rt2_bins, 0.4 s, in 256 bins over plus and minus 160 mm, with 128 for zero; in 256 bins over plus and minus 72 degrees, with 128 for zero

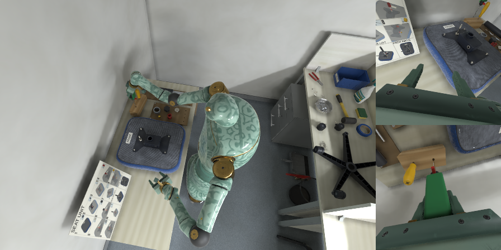R 665 -405 246, 41 -8 -91, 20 98 1, 42. L 420 208 185, 52 -56 -64, -74 -67 -1, 72. Base. Camera 263 524 1517, -3 -47 -88, -100 -2 4

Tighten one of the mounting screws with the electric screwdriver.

0 128 128 129 128 128 128 178 128 128 128 128 128 128 88 128 128 128
